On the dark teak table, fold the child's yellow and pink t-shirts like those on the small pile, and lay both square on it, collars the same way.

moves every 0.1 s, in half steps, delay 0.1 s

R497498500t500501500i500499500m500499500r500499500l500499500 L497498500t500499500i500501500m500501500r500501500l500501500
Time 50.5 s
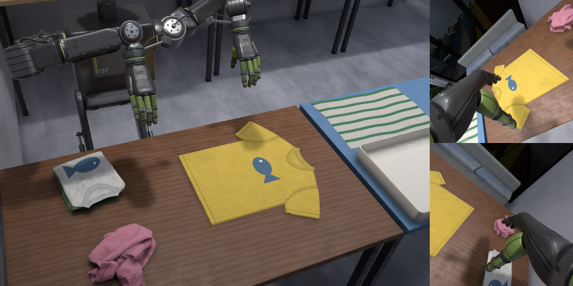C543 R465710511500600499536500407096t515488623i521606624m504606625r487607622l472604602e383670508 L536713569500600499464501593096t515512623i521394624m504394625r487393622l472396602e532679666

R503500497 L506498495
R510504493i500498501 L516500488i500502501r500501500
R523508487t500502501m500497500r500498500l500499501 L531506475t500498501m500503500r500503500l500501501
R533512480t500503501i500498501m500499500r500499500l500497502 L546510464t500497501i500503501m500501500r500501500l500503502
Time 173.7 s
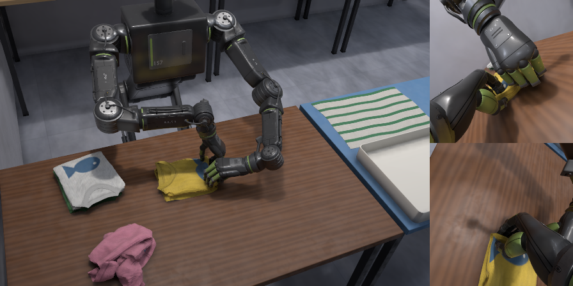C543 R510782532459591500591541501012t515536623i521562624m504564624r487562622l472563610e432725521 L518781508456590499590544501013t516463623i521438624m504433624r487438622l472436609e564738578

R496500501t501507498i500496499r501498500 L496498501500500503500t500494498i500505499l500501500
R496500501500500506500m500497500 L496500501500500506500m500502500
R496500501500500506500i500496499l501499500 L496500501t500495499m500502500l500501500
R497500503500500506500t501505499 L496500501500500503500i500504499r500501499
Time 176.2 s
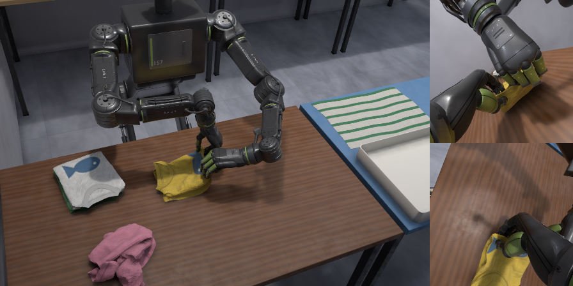C543 R505768530452588499588548501006t515539622i521560624m504561624r488559622l472560609e432718519 L513767506451587499587549501005t516460623i521440625m504439625r487443622l473442609e565735577

R476456495 L476454492499500499500
R473454495499500499500e475474493 L473454492i500508498
R472456493e472472493 L473456492500500497500t501492497m500502499l500501500
R472458493 L473460492r501501500e491476481
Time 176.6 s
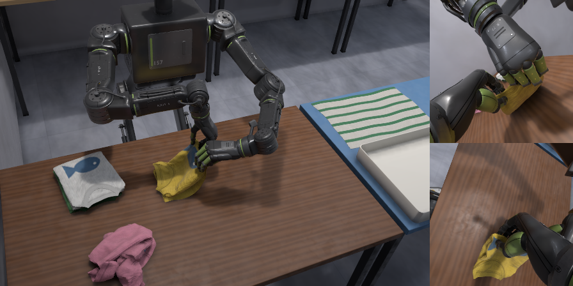C543 R499758528453588499588547501006t515539622i521560624m504561624r488559622l472560609e426711518 L507756504452588499588548501005t516460623i521441626m504439625r487444622l473443609e564730574

R473464495 L475464493r501502500e491476484
R479472495501500499500 L480472493t500491497
R486482497 L485482495
R492490500 L493490498
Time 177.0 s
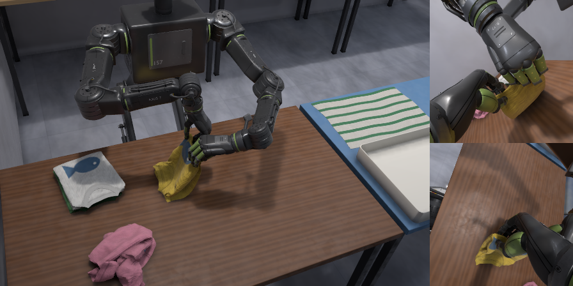C543 R495752527453588499588547501006t515539622i521560624m504561624r488559622l472560609e422709517 L503751502453588499588547501005t516460623i521441626m504440624r488445622l472443609e563726572

hold
hold
Lm500502500
hold
hold
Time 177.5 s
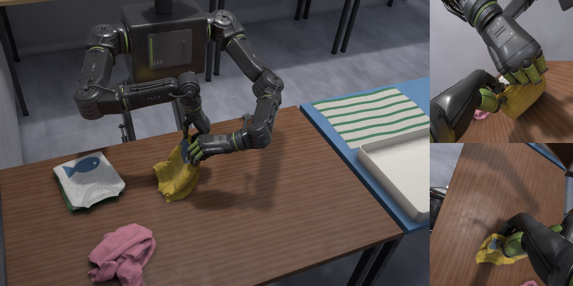C543 R495751527453588500588547501006t515539622i521560624m504561624r488559622l472560609e421708517 L503750502453588499588547501004t516460623i521441626m504440625r488445622l472443609e562726571

Li499509497l500501500
R500500503 L500498503
hold
R500498503
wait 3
R499494501 L500494503
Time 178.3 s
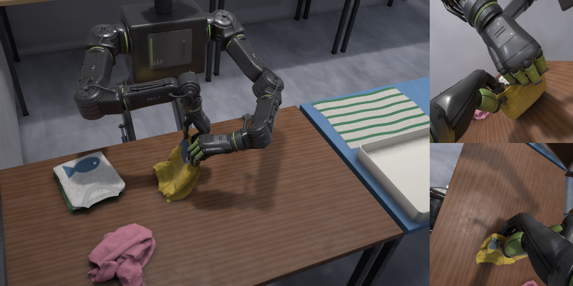C543 R495752527453588500588547501006t515539622i521560624m504561624r488559622l472560609e422708517 L503750502453588499588547501004t516460623i520441626m504440625r488445622l472444609e562726571

R499484501e501488501 L500484503e497484497
R500470503e501474501 L501470501e497468497
R500458503e503460500 L500456500e497456497
R500448503e501454499 L499446501e497454497
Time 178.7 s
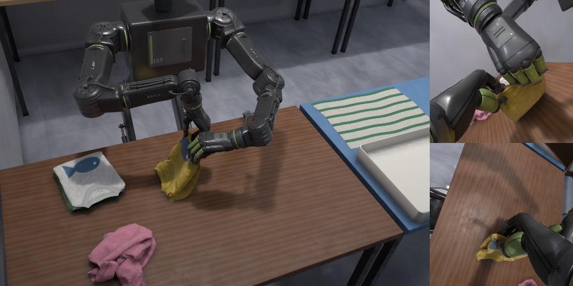C543 R495748527453588500588547501006t515539622i521560624m504561624r488559622l472560609e422705517 L503747502453588499588547501004t516460623i520441626m504440625r488445622l472444609e563723571

R499444501e501452499 L500444503e497452497
R499448501e500454500 L500448503e497454497
R499456501e500458500 L500456503e497456497
R499458501e500458500 L499458501e497458497
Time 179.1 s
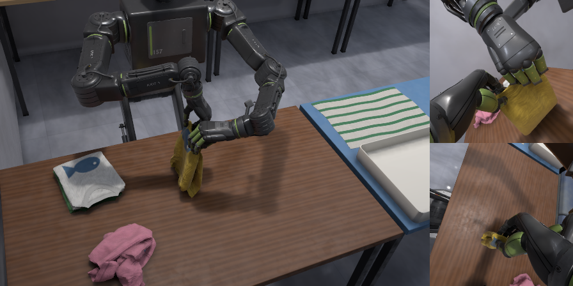C543 R495737527453588500588547501006t515539622i521560624m504561624r488559622l472560609e422695517 L503736502453588499588547501004t516460623i520441626m504440625r488445622l472444609e563713571

R500460503e500462500 L499462501e496462498
R498460504e501462501 L500460503e496460498
R498456504e500460500 L498456504e496456498
R499458501e500458500 L500456503e496456498
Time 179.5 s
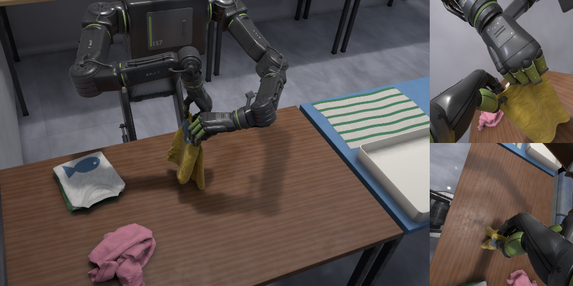C543 R495727527453588500588547501006t515539622i521560624m504561624r488559622l472560609e422684517 L503726502453588499588547501004t516460623i520441626m504440625r488445622l472444609e563701571

R499466501e500462500 L500466503e494460497
R499480501 L499480501
hold
hold
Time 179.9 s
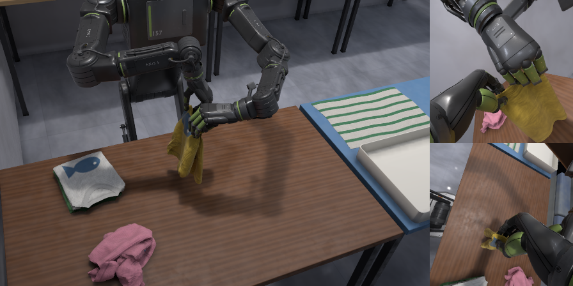C543 R495722527453588500588547501006t515539622i521560624m504561624r488559622l472560609e422679517 L503720502453588499588547501004t516460623i520441626m504440625r488445622l472444609e562696571

hold
R498496504
hold
hold
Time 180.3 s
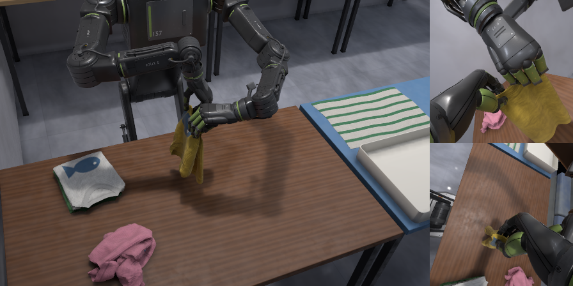C543 R495721527453588500588547501006t515539622i521560624m504561624r488559622l472560609e422679517 L503720502453588499588547501004t516460623i520441626m504440625r488445622l472444609e563696571

hold
hold
hold
hold
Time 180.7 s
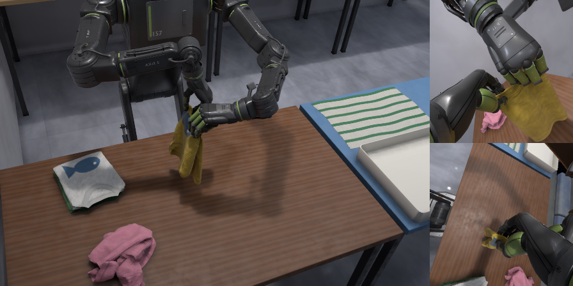C543 R495722527453588500588547501006t515539622i521560624m504561624r488559622l472560609e422679517 L503720502453588499588547501004t516460623i520441626m504440625r488445622l472444609e563696571

hold
hold
hold
hold
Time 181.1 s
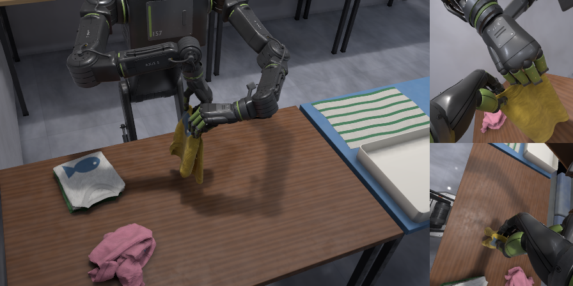C543 R495722527453588500588547501006t515539622i521560624m504561624r488559622l472560609e422679517 L503720502453588499588547501004t516460623i520441626m504440625r488445622l472444609e563696571

hold
hold
hold
hold
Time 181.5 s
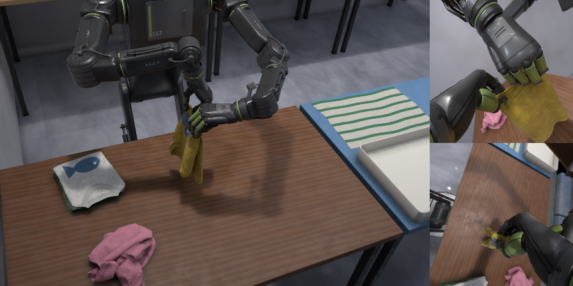C543 R495721527453588500588547501006t515539622i521560624m504561624r488559622l472560609e422679517 L503720502453588499588547501004t516460623i520441626m504440625r488445622l472444609e563696571

hold
hold
hold
hold
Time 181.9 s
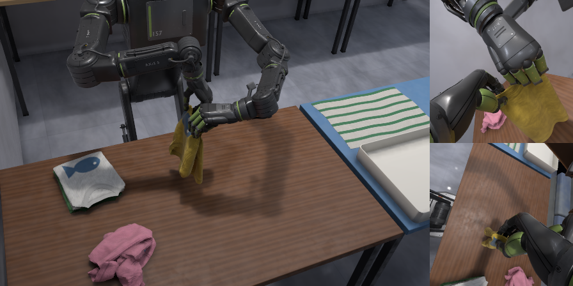C543 R495721527453588500588547501006t515539622i521560624m504561624r488559622l472560609e422679517 L503720502453588499588547501004t516460623i520441626m504440625r488445622l472444609e563696571

hold
hold
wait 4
B499498497
B493489485
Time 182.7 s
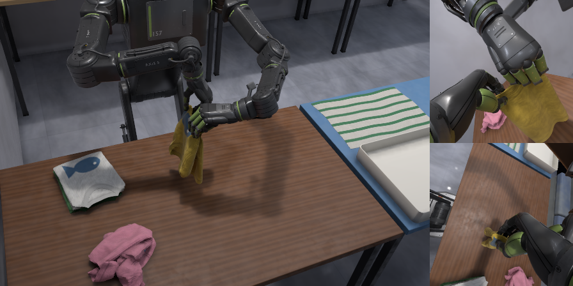C543 R495721527453588500588547501006t515539622i521560624m504561624r488559622l472560609e421679517 L503720502453588499588547501004t516460623i520441626m504440625r488445622l472444609e562696571

B484477468
R487496504 L486496505500500497500 B476465452
L480494508 B470458441
B469457440
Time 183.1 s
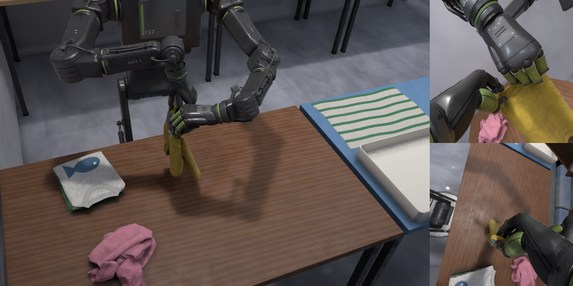C543 R472722528453588505588547492006t515539622i521560624m504561624r488559622l472560609e390679528 L477721502453588505588547492004t516460623i520441626m504440625r488445622l472444609e539696563

B472462446
B479471459
B488483475
hold
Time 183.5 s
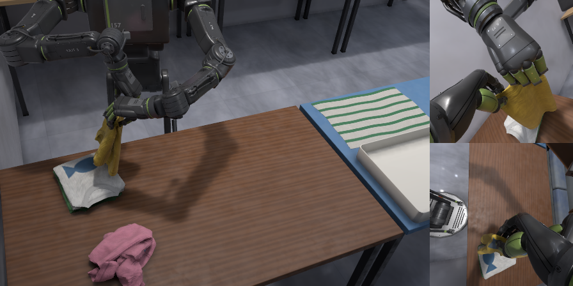C543 R436721534455589512586546478006t515539622i521560624m504561624r488559622l472560609e365679543 L438720508455589511586546478004t516460623i520441626m504440625r488445622l472444609e514696559

hold
hold
hold
hold
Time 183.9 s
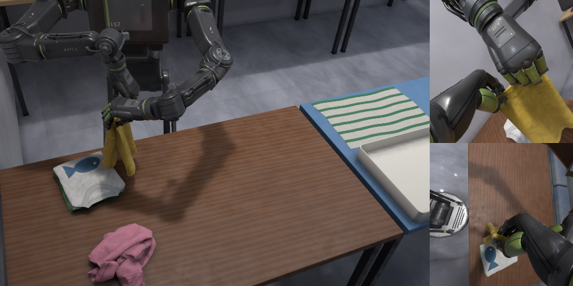C543 R439722533454588512585547478006t515539622i521560624m504561624r488559622l472560609e365679543 L440721507454588512585547479004t516460623i520441626m504440625r488445622l472444609e515696559

hold
hold
hold
hold
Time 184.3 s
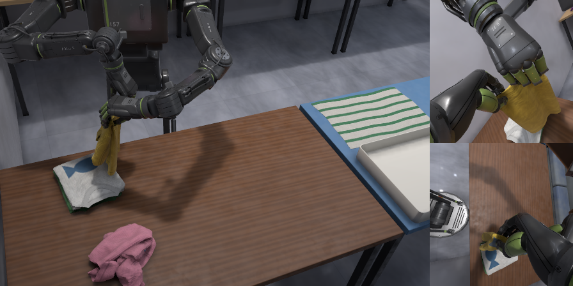C543 R437721534455588512586547478006t515539622i521560624m504561624r488559622l472560609e364679543 L438720508455588512586547478004t516460623i520441626m504440625r488445622l472444609e515696559

hold
hold
hold
hold
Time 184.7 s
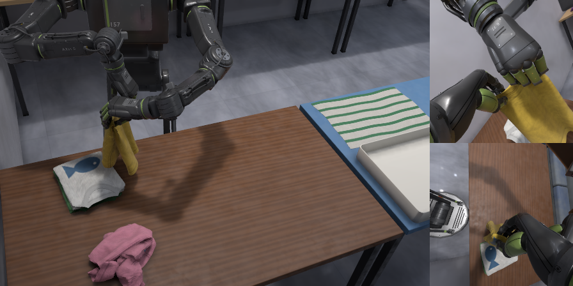C543 R437722534455588512586547478006t515539622i521560624m504561624r488559622l472560609e364679543 L439720507455588512586547478004t516460623i520441626m504440625r488445622l472444609e515696559

L500498503
hold
hold
hold
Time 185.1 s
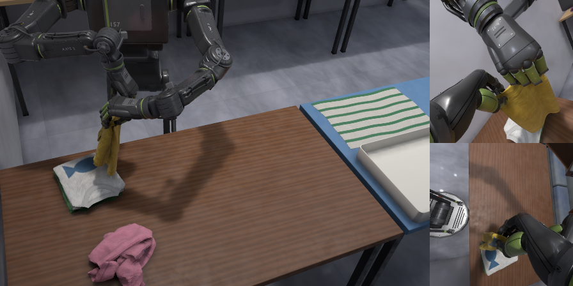C543 R437721534455588512586547478006t515539622i521560624m504561624r488559622l472560609e364679543 L439720508455588512586547478004t516460623i520441626m504440625r488445622l472444609e515696559

hold
hold
hold
hold
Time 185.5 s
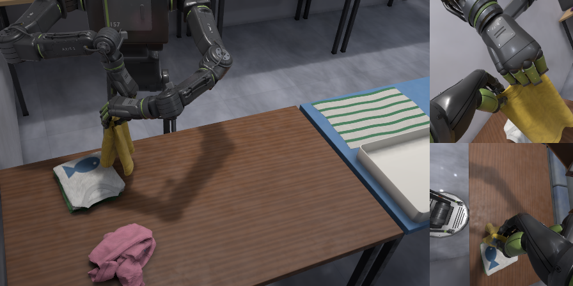C543 R437721534455588512586547478006t515539622i521560624m504561624r488559622l472560609e364679543 L439720508455588512586547478004t516460623i520441626m504440625r488445622l472444609e515696559

hold
hold
hold
hold
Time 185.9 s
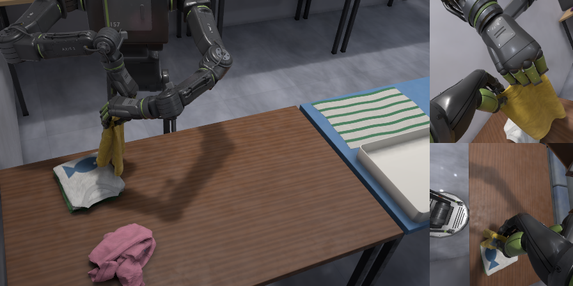C543 R437721534455588512586547478006t515539622i521560624m504561624r488559622l472560609e364679543 L439720508455588512586547478004t516460623i520441626m504440625r488445622l472444609e515696559

hold
hold
hold
hold
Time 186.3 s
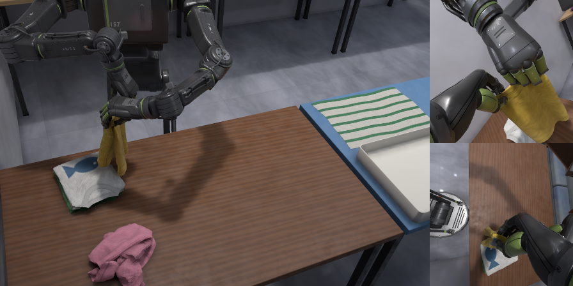C543 R437721534455588512586547478006t515539622i521560624m504561624r488559622l472560609e364679543 L439720508455588512586547478004t516460623i520441626m504440625r488445622l472444609e515696559

hold
hold
hold
hold
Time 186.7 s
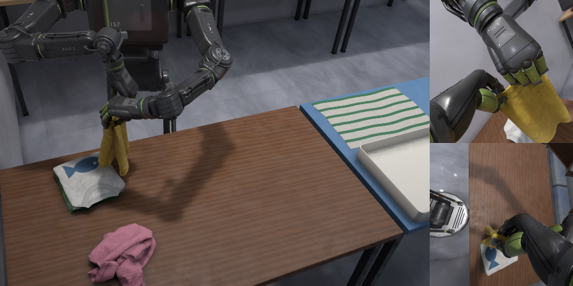C543 R437721534455588512586547478006t515539622i521560624m504561624r488559622l472560609e364679543 L439720508455588512586547478004t516460623i520441626m504440625r488445622l472444609e515696559

hold
hold
hold
hold
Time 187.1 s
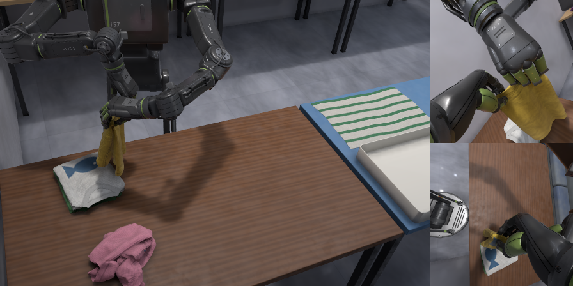C543 R437721534455588512586547478006t515539622i521560624m504561624r488559622l472560609e364679543 L439720508455588512586547478004t516460623i520441626m504440625r488445622l472444609e515696559

hold
hold
hold
hold
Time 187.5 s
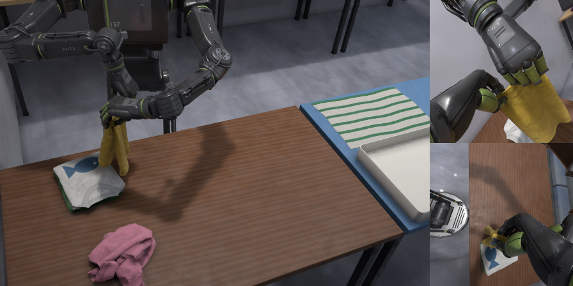C543 R437721534455588512586547478006t515539622i521560624m504561624r488559622l472560609e364679543 L439720508455588512586547478004t516460623i520441626m504440625r488445622l472444609e515696559

hold
hold
hold
hold
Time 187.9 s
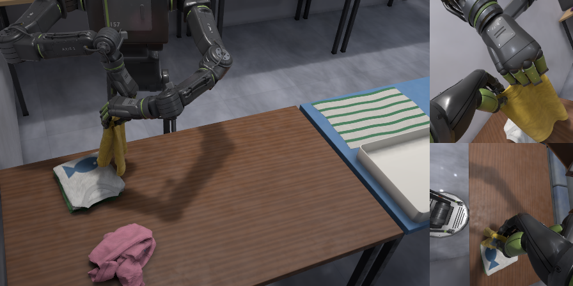C543 R437721534455588512586547478006t515539622i521560624m504561624r488559622l472560609e364679543 L439720508455588512586547478004t516460623i520441626m504440625r488445622l472444609e515696559

hold
hold
hold
hold
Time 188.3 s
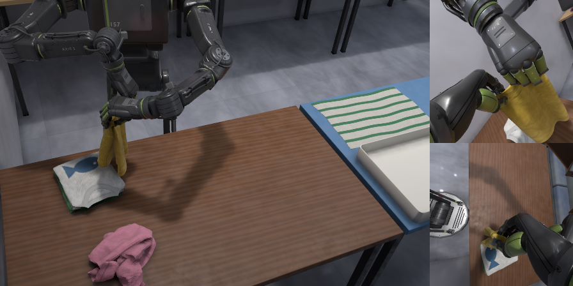C543 R437721534455588512586547478006t515539622i521560624m504561624r488559622l472560609e364679543 L439720508455588512586547478004t516460623i520441626m504440625r488445622l472444609e515696559

hold
R497498500500496500500 L501498501500496500500
R496498498499492501500 L506498500500492500500
R494498497499486501500 L510498499500486500500
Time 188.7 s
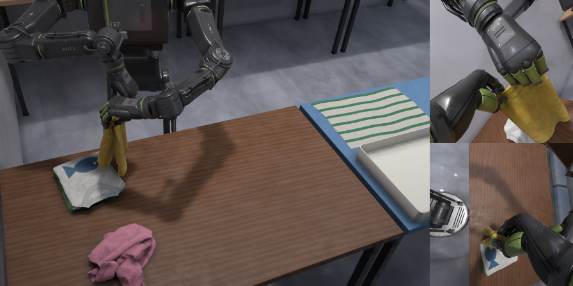C543 R437722533454588511586547480006t515539622i521560624m504561624r488559622l472560609e364679543 L439720507454588511586547480004t516460623i520441626m504440625r488445622l472444609e516697559

R493498493500480503500 L513496496500480500500
R493498490500476503500 L516498496500476500500
R492498488500474503500 L516498496500474500500
R491498487500474503500 L514498495500474500500
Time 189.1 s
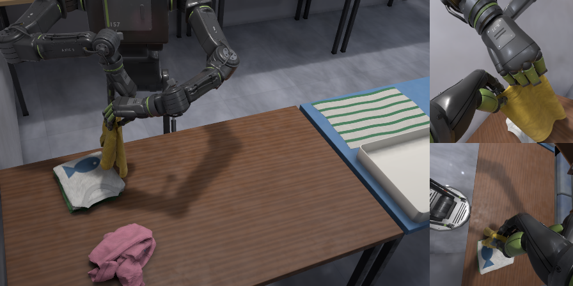C543 R436722531452587504587549494006t515539622i521560624m504561624r488559622l472560609e365679543 L442720506453588504588547494004t516460623i520441626m504440625r488445622l472444609e524699563

R491498487499474501500 L514498495500474500500
R489498485497474503500 L512498495500474500500
R488498484498474504500 L512498495499474501500
R489498485500474503500 L510498493499472501500e530492516
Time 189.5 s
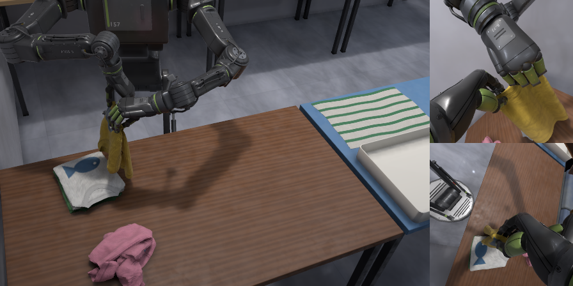C543 R434722527450586493586551511006t516539622i521560624m504561624r488559622l472560609e365678543 L445720504453588494588547511004t516460623i520441626m504440625r488445622l472444609e531700568

R491498484500474503500 L510498493500472500500e528486513
R489498483498474504500 L507498493500474500500e522490512
R489498483498474504500 L505498493499474499500e518492511
R489498483497474503500 L503498492499474499500e515490508
